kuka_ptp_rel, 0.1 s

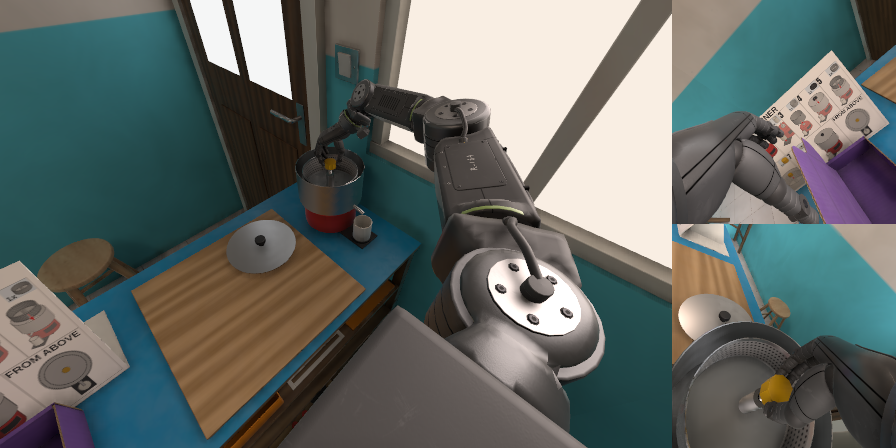R joints 91 63 -107 45 137 -61 -68, 567 -527 221, 0 1 -100, 81 58 0, 26, tips 13 18 104, 18 57 105, 3 56 105, -11 51 102, -23 53 92. L joints 136 86 -120 125 78 -73 40, 451 346 364, 0 0 -100, -100 0 0, 81, tips 13 10 103, 18 -89 104, 3 -90 105, -11 -90 102, -24 -88 86. Torso joints 815. Base. Head -47 47. Camera 108 -59 665, 46 -50 -73, -73 -68 0

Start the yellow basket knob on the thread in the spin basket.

R: PTP_REL {A1 -0.02, A2 -0.03, A3 0.02, A4 -0.06, A5 0.00, A6 -0.02, A7 -0.01}
R: GRIP(11.4)
R: SET_thumb({thumb_x 0.0, thumb_y -2.0, thumb_z 1.0})
R: SET_index({index_x -0.5, index_y 1.0, index_z 0.8})
R: SET_middle({middle_x -0.3, middle_y 1.2, middle_z 0.8})
